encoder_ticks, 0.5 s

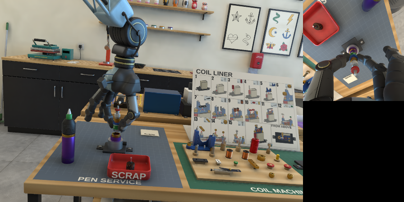R joints 34 52 42 93 -38 52 -104, 773 -62 88, -3 5 -100, -58 81 6, 15, tips 0 -21 175, 30 94 176, 0 17 177, -30 95 177. Torso joints 566. Base. Camera 579 -751 334, 39 89 -22, 92 -38 11
2431,2643,2523,3103,1616,2640,866,15,0,-21,175,30,94,176,0,17,177,-30,95,177,566,0,0,2048

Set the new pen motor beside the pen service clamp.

2430,2647,2520,3104,1614,2635,868,0,0,3,164,30,95,176,0,-19,158,-30,95,177,566,0,0,2048
